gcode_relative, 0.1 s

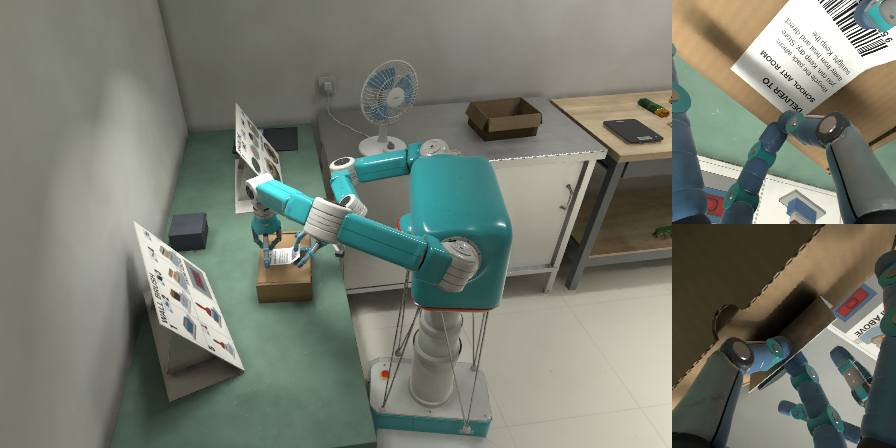R 470 32 97, 77 21 -61, 60 9 79, 0, tips 0 -3 122, 75 0 122, 0 5 123, -76 0 122. L 554 58 124, 1 -1 -100, -99 -16 -1, 0, tips 0 4 122, 88 0 115, 0 -6 122, -86 0 116. Base. Camera 220 1138 1045, 9 -79 -60, -99 -10 -2

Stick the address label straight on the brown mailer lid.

T2 G91 G1 X-0.5 Y-2.8 Z-8.9
